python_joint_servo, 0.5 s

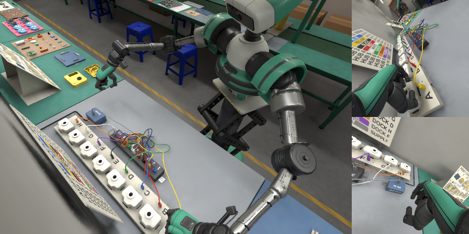R joints 60 39 -41 83 46 -75 22, 639 -250 143, -2 0 -100, 100 8 -2, 11, tips 17 28 106, 17 66 107, 7 44 74, -10 40 66, -21 39 60. L joints 53 60 -41 55 111 -71 -89, 557 460 70, 21 -3 -98, -42 90 -12, 14, tips 18 -26 106, 17 -67 108, 6 -43 74, -10 -40 66, -22 -39 59. Torso joints 273. Base. Camera 658 577 796, -31 -59 -74, -91 40 6
right.servo_j([1.043, 0.686, -0.714, 1.444, 0.794, -1.301, 0.377])
right.gripper.move(0.011)
right.move_thumb(0.017, 0.028, 0.106)
right.move_index(0.017, 0.066, 0.107)
right.move_middle(0.007, 0.044, 0.074)
right.move_ring(-0.010, 0.040, 0.066)
right.move_little(-0.021, 0.039, 0.060)
left.servo_j([0.925, 1.053, -0.724, 0.968, 1.939, -1.240, -1.560])
left.gripper.move(0.014)
left.move_thumb(0.018, -0.026, 0.106)
left.move_index(0.017, -0.067, 0.108)
left.move_middle(0.006, -0.043, 0.074)
left.move_ring(-0.010, -0.040, 0.066)
left.move_little(-0.022, -0.039, 0.059)
torso.move(0.273)
base.move(0.000, 0.000, 0.000)

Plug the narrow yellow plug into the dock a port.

right.servo_j([1.038, 0.689, -0.714, 1.450, 0.788, -1.294, 0.381])
right.gripper.move(0.012)
right.move_thumb(0.017, 0.029, 0.106)
right.move_little(-0.021, 0.039, 0.059)
left.servo_j([0.814, 1.344, -0.729, 1.571, 1.780, -0.895, -0.766])
left.move_thumb(0.017, -0.026, 0.107)
left.move_index(0.018, -0.068, 0.107)
left.move_middle(0.006, -0.044, 0.075)
left.move_little(-0.021, -0.039, 0.059)
